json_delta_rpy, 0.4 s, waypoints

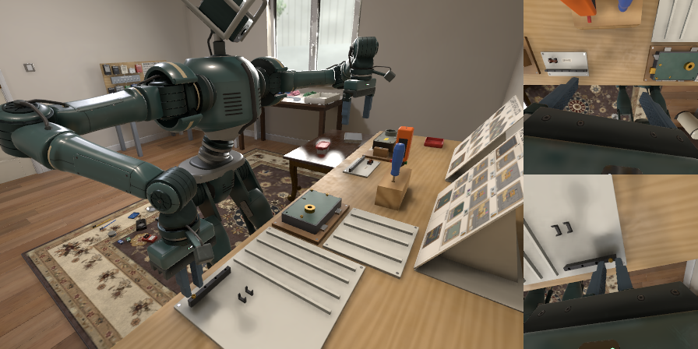R 349 -441 50, 0 1 -100, 0 -100 -1, 18. L 401 237 246, -1 0 -100, -22 -98 0, 110. Base. Camera 699 -649 454, -57 71 -42, 79 61 -3

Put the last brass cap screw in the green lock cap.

{"right": {"position": {"x": 0.1, "y": -0.2, "z": -20.3}}, "left": {"position": {"x": 0.1, "y": -0.1, "z": 0.0}}, "base": {"forward": 0.0, "left": -0.1, "turn_left": 0.0}}
